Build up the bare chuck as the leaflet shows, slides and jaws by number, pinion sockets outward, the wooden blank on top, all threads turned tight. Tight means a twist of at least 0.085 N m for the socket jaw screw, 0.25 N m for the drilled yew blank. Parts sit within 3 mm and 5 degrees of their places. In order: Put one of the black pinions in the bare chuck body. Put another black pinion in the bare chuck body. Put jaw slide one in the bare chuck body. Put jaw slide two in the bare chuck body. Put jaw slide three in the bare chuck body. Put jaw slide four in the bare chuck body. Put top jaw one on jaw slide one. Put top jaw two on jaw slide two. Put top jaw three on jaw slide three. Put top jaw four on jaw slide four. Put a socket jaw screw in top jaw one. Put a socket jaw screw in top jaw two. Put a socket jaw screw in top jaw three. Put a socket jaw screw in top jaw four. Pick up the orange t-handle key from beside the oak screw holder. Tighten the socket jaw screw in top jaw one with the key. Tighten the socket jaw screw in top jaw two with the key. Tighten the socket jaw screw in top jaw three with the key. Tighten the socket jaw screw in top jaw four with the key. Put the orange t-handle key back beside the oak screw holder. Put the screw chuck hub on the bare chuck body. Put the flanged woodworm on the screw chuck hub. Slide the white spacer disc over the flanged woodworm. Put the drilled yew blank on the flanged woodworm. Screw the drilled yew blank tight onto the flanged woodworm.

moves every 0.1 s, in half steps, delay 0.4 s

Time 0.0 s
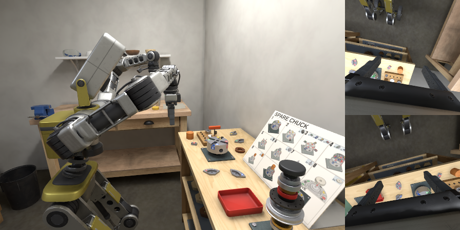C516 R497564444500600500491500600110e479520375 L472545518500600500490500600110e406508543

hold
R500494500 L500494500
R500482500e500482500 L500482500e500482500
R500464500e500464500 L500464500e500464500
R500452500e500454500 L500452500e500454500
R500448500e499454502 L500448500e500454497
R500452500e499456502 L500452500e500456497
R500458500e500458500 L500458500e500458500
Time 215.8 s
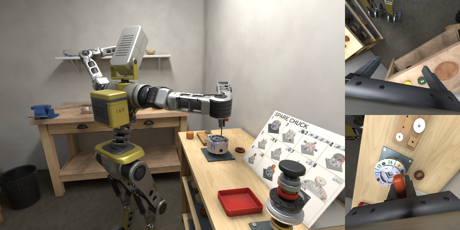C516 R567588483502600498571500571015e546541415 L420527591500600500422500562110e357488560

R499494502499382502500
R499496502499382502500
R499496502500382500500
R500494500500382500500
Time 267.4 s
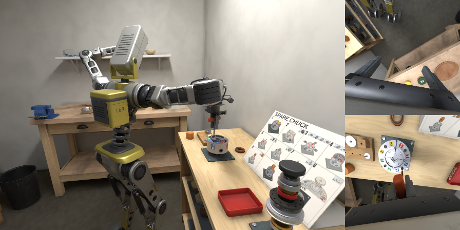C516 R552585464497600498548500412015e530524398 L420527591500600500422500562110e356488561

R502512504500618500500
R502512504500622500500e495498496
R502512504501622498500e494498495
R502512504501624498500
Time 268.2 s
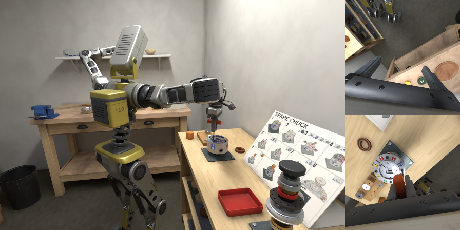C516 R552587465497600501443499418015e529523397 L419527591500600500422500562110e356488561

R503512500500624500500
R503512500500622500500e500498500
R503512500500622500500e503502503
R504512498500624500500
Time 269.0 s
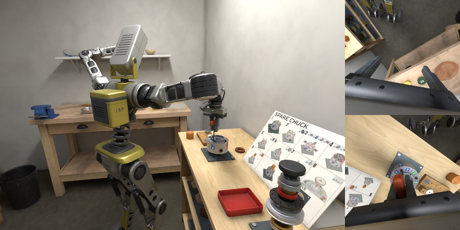C516 R553587465502600503431500572015e527520397 L419527591500600500422500562110e356488561

R501512496499624502500
R500510494497616500500e509506505
R498504496497574500500
R498498496499522502500
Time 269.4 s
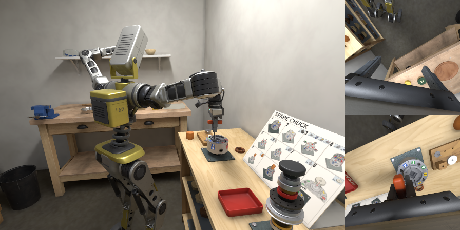C516 R553587465503600500523499597015e528518398 L419527591500600500422500562110e356488561

R498494499499458502500
R500492500500410500500
R499492502500388500500
R499494502500384500500
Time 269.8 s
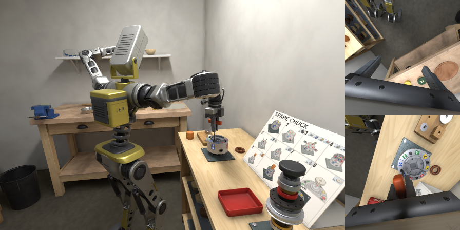C516 R553587464503600498569500572015e529519398 L420527591500600500422500562110e356488561

R499496502500382500500
R500494503500382500500
R500494503500382500500e498510496
R499496502499382502500
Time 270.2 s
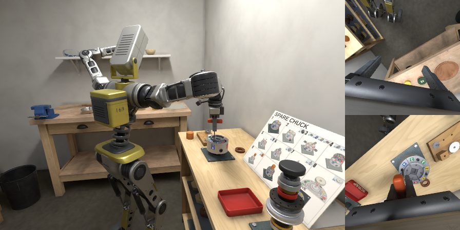C516 R553586464504600500514500599015e528518398 L420526591500600500422500562110e356488561

R497496500500382500500
R497494500500382500500
R498494499500382500500
R500494500500382500500
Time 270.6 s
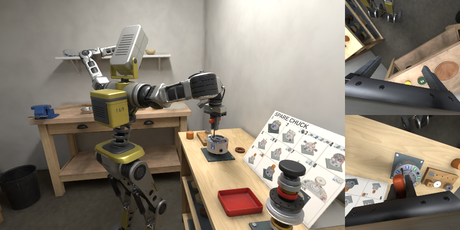C516 R553585465502600503426500568015e527520396 L420527591500600500422500562110e356488561

R499496502500382500500
R497496500500382500500e507516501
R498494499500382500500
R500494497500382500500
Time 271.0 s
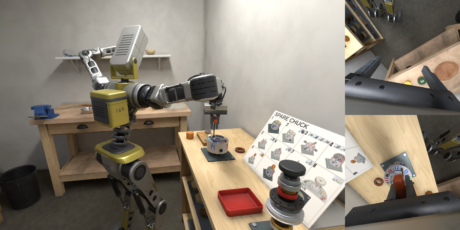C516 R553584465499600503400499499015e527521396 L420526591500600500422500562110e356488561

R500496497500382500500
R500496497500382500500
R501494498500382500500
R501494498500390500500
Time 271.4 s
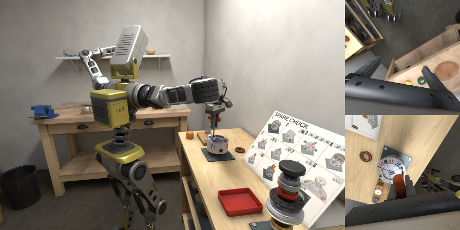C516 R552582465497600502435499424015e528523396 L420526591500600500422500562110e356488561

R500498500502430501500
hold
R498500499500496500500
hold
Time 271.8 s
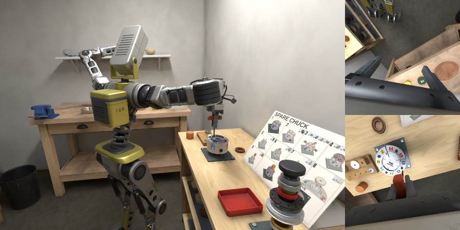C516 R552581464496600499515499401015e529525397 L420527591500600500422500562110e356488561

R500504500
R500522500501500498500
R499542502
R499538502
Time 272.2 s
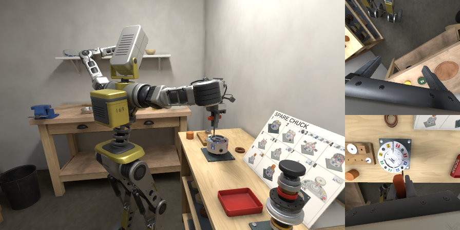C516 R552581464496600498535500406015e530525397 L420527591500600500422500562110e356488561

R500522503502508501500
R503512503503550500500
R503512503501594498500e497502497
R503512503501616498500
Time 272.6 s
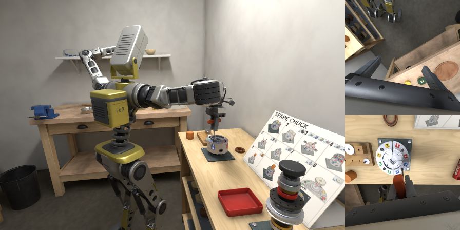C516 R552587464497600499536500407015e529525397 L420527591500600500422500562110e356488561

R503512503500622500500
R503512503500624500500
R503512503500624500500
R504512501500622500500
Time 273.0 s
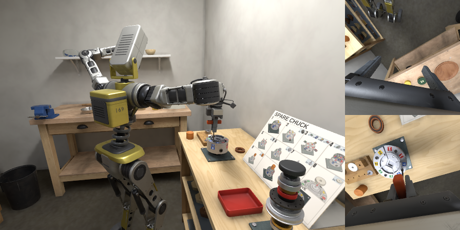C516 R552587465497600501492500400015e529525397 L419527591500600500422500562110e356488561

R504512501500622500500e498498499
R503512500500624500500
R503512500500624500500
R503512500500622500500
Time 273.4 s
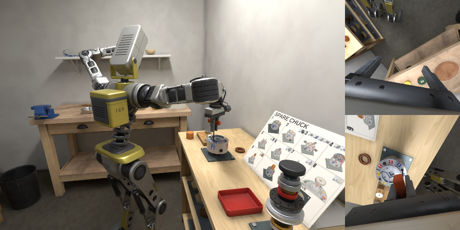C516 R552587465499600503417501444015e528523397 L419527591500600500422500562110e356488561

R501512498500622500500
R501512498502624501500e505502504
R501512498502624501500e504506501
R501512498502622501500
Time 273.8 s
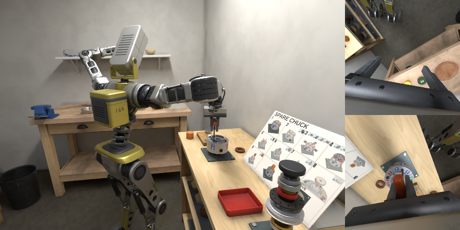C516 R553587465502600503404501528015e528522396 L419527591500600500422500562110e356488561

R501512498500622500500
R500512497500624500500
R500512497502624501500
R500512497502624501500
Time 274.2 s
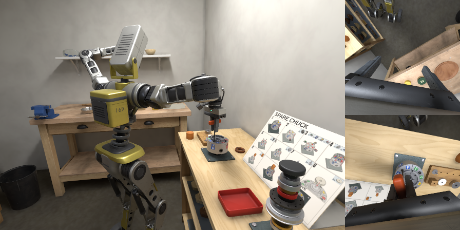C516 R553587465504600501461501592015e528522397 L419527591500600500422500562110e356488561

R500510497499614502500
R498504499499574502500
R498498499499522502500
R498494499499458502500
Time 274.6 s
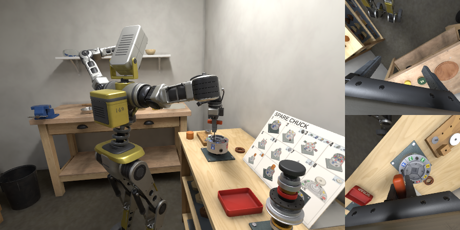C516 R553587464503600498547500588015e529521398 L419527591500600500422500562110e356488561

R500492500500410500500e497508495
R500492500500388500500e494506492
R502494501500384500500
R502494501500382500500
